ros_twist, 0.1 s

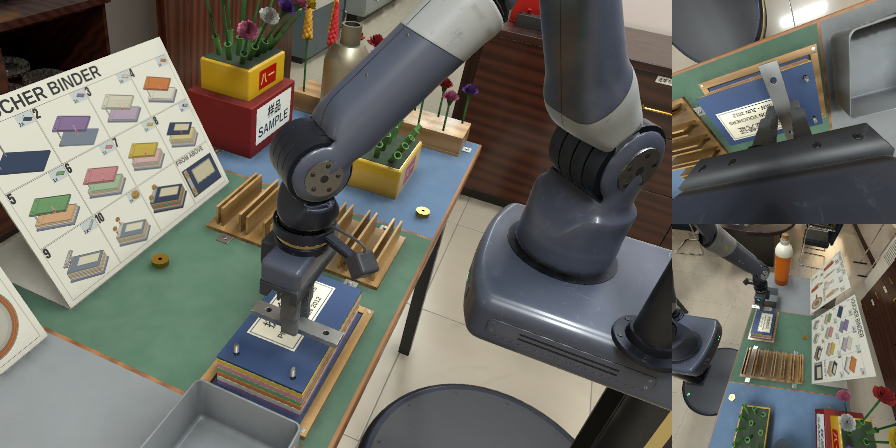R 353 317 116, -1 0 -100, 0 100 0, 21. Base. Camera 158 784 621, 26 -77 -58, -91 -40 11

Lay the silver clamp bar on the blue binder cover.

twist: {linear: {x: 0.045, y: 0.093, z: -0.028}, angular: {x: 0.00, y: 0.00, z: 0.00}}
gripper: {position: 0.000}
cmd_vel: {linear: {x: 0.000, y: 0.000}, angular: {z: 0.00}}
